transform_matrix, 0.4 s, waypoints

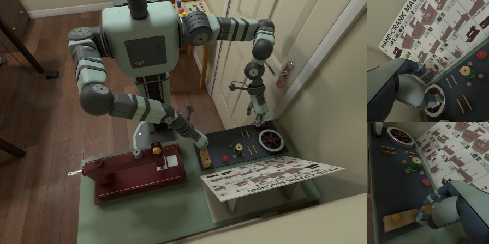R 401 163 77, -18 20 -96, 77 63 -1, 11, tips 13 22 105, 13 56 105, 5 37 63, -9 34 56. L 398 378 190, 1 0 -100, -99 -16 -1, 34, tips 13 -16 105, 20 -63 106, 5 -62 105, -9 -34 55. Base. Camera 750 -7 849, -52 13 -85, 24 97 0
right matrix: -0.608 0.773 -0.178 0.401 0.748 0.634 0.196 0.163 0.265 -0.014 -0.964 0.077; gripper: 0.011; thumb: 0.013 0.022 0.105; index: 0.013 0.056 0.105; middle: 0.005 0.037 0.063; ring: -0.009 0.034 0.056
left matrix: 0.162 -0.987 0.008 0.398 -0.987 -0.162 0.004 0.378 -0.002 -0.008 -1.000 0.190; gripper: 0.034; thumb: 0.013 -0.016 0.105; index: 0.020 -0.063 0.106; middle: 0.005 -0.062 0.105; ring: -0.009 -0.034 0.055
base: 0.000 0.000 0.000

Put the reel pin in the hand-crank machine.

right matrix: -0.608 0.774 -0.177 0.404 0.748 0.633 0.197 0.163 0.265 -0.013 -0.964 0.077; thumb: 0.012 0.023 0.104; index: 0.012 0.056 0.105
